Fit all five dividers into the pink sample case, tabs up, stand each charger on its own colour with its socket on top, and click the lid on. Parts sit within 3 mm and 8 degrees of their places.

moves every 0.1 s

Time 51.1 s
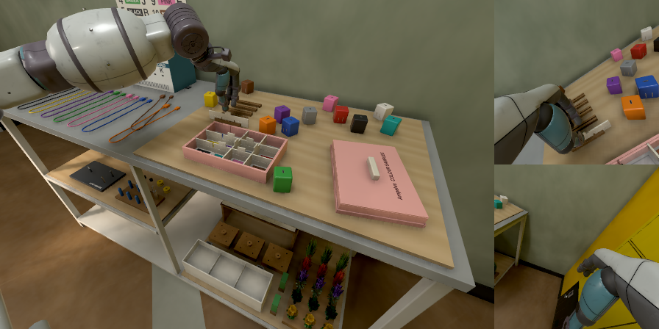C539 R679529230500600501564499577119t521486652i530630654m506630655e626516109 L489573420503600506456506410016t521460653i530424655m505424654e374537340 E540539

L500514500
L500517500t500499500i500502500m500501500
L500517500t500495500i500505500m500505500
L500512500
L500508500t500496500i500505500m500505500
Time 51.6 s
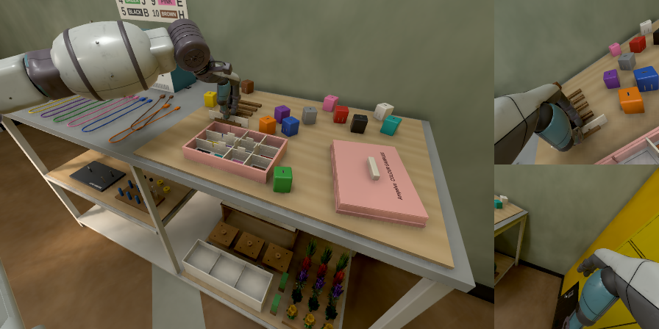C539 R679529230500600501564499577119t521486652i530630654m506630655e626516109 L489580420503600506456506410007t521456653i530429655m505429654e373538340 E540539

L500504500t500496500i500505500m500505500
Lt500496500i500505500m500505500
Lt500496500i500505500m500505500
Lt500497499i500503499m500501499
Lt501490496i499506497m501502498
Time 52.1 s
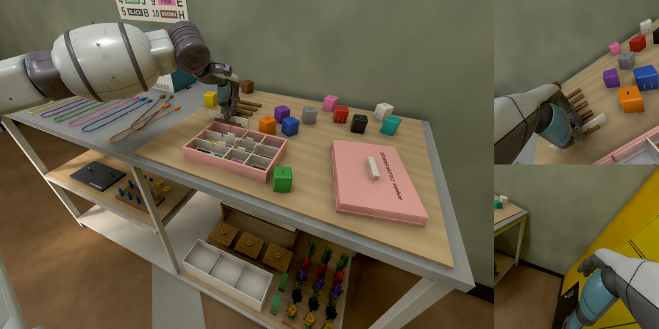C539 R679529230500600501564499577119t521486652i530630654m506630655e626516109 L489581420503600506456506410000t521454653i530434655m505433654e373538340 E540539

L500500500t502483493i499510495m501504497
L500494500t502482493i499511495m501505497
L500486499t502483494
L500478498500502500500m500505498
L499476497500505500500
